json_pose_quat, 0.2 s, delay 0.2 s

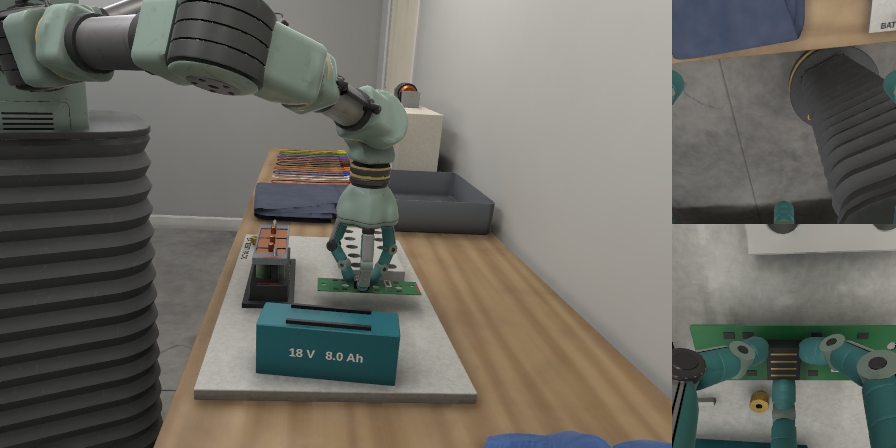R 457 -447 59, 0 0 -100, 56 -83 0, 24, tips 0 -21 146, 17 10 146, -17 10 145. L 440 103 330, 0 0 -100, 0 -100 0, 142, tips 0 82 147, 71 -41 147, -71 -41 147. Base. Camera 60 -1074 379, 46 83 -30, 88 -47 6
{"right": {"position": [0.457, -0.447, 0.059], "rotation": [0.001, -0.957, -0.291, -0.002], "gripper": 0.024, "thumb": [0.000, -0.021, 0.146], "index": [0.017, 0.010, 0.146], "middle": [-0.017, 0.010, 0.145]}, "left": {"position": [0.440, 0.103, 0.330], "rotation": [0.000, -1.000, 0.000, 0.001], "gripper": 0.142, "thumb": [0.000, 0.082, 0.147], "index": [0.071, -0.041, 0.147], "middle": [-0.071, -0.041, 0.147]}, "base": [0.000, 0.000, 0.000]}

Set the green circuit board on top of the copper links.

{"right": {"position": [0.445, -0.431, 0.099], "rotation": [0.000, -0.990, -0.140, 0.002], "gripper": 0.009, "thumb": [0.000, -0.015, 0.144], "index": [0.008, 0.005, 0.142], "middle": [-0.010, 0.005, 0.142]}}
